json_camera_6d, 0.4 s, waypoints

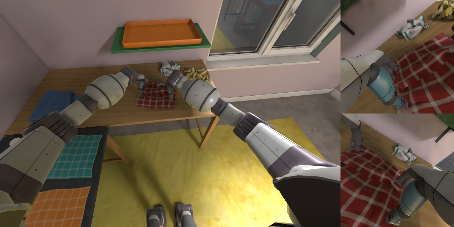R 9 -151 956, -1 60 80, 4 -80 60, 100, tips 21 -2 153, 30 118 155, 6 119 155. L -216 -187 992, 1 58 81, -3 81 -58, 96, tips 21 -1 153, 30 -116 155, 6 -118 155. Base. Head -6 54. Camera 749, 0 -58 -81
{"right": {"position": [0.009, -0.151, 0.956], "rotation": [-0.999, -0.037, 0.010, 0.036, -0.802, 0.596], "gripper": 0.100, "thumb": [0.021, -0.002, 0.153], "index": [0.030, 0.118, 0.155], "middle": [0.006, 0.119, 0.155]}, "left": {"position": [-0.216, -0.187, 0.992], "rotation": [1.000, 0.017, -0.020, -0.026, 0.813, -0.582], "gripper": 0.096, "thumb": [0.021, -0.001, 0.153], "index": [0.030, -0.116, 0.155], "middle": [0.006, -0.118, 0.155]}, "base": [0.000, 0.000, 0.000], "head": [-0.099, 0.951]}

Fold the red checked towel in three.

{"right": {"position": [0.010, -0.177, 0.962], "rotation": [-0.999, -0.038, 0.009, 0.036, -0.835, 0.550], "gripper": 0.086, "thumb": [0.021, 0.007, 0.154], "index": [0.030, 0.111, 0.155], "middle": [0.006, 0.111, 0.155]}, "left": {"position": [-0.217, -0.209, 0.989], "rotation": [1.000, 0.016, -0.022, -0.025, 0.836, -0.549], "gripper": 0.078, "thumb": [0.021, -0.010, 0.153], "index": [0.030, -0.106, 0.155], "middle": [0.006, -0.107, 0.154]}, "base": [0.000, 0.000, 0.000], "head": [-0.097, 0.951]}
